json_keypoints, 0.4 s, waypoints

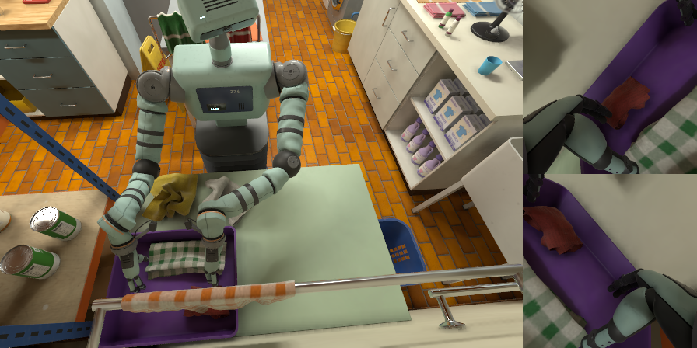R 627 -280 919, 6 0 -100, 100 6 6, 70, tips 13 -2 105, 18 80 106, 3 81 106. L 626 -61 918, 6 1 -100, -100 5 -6, 70, tips 13 2 105, 18 -80 105, 3 -81 105. Base. Camera 758 69 1716, -50 5 -86, 7 100 1
{"right": {"points": [619.4, -280.4, 1038.6, 581.9, -282.5, 916.1, 671.6, -277.5, 921.6], "thumb": [13.1, -2.3, 104.9], "index": [17.9, 80.2, 105.7], "middle": [3.1, 80.5, 105.7]}, "left": {"points": [619.4, -61.9, 1037.6, 581.2, -59.2, 915.3, 671.2, -63.3, 920.4], "thumb": [13.1, 2.2, 104.7], "index": [18.0, -80.5, 105.3], "middle": [3.3, -80.8, 105.1]}, "base": [0.0, 0.0, 0.000]}

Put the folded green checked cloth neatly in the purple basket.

{"right": {"points": [617.8, -280.6, 1052.3, 580.5, -282.6, 929.7, 670.4, -277.6, 935.4], "thumb": [12.9, -2.2, 104.9], "index": [17.8, 80.0, 105.6], "middle": [3.2, 80.7, 105.7]}, "left": {"points": [617.2, -61.4, 1051.4, 579.3, -59.4, 928.8, 669.7, -63.6, 934.4], "thumb": [13.0, 1.9, 104.7], "index": [18.0, -81.0, 105.2], "middle": [3.3, -81.0, 105.1]}, "base": [0.0, -0.2, 0.000]}
